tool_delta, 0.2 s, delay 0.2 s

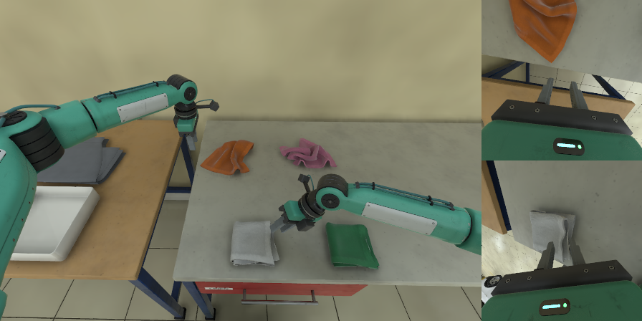R 117 613 305, -52 86 -3, 83 51 22, 31. L -172 515 587, 1 100 0, -1 0 -100, 34. Base. Head 0 46. Camera 1484, 0 72 69, 100 0 0

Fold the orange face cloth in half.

R542484469476494474503 L500500500500500500500 B500500500
